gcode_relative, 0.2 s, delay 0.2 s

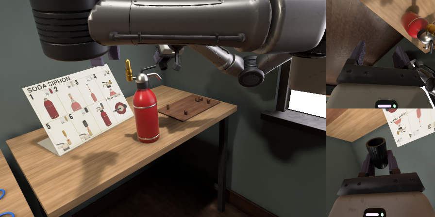R 630 -16 311, 77 -4 -64, 22 95 21, 33. L 539 308 388, 0 0 -100, 32 -95 0, 70. Base. Camera -56 693 518, 64 -65 -40, -73 -67 -8

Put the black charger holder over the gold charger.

T1 G91 G1 X0.5 Y31.0 Z29.4 A-2.9 B-7.7 C2.8 S22.7
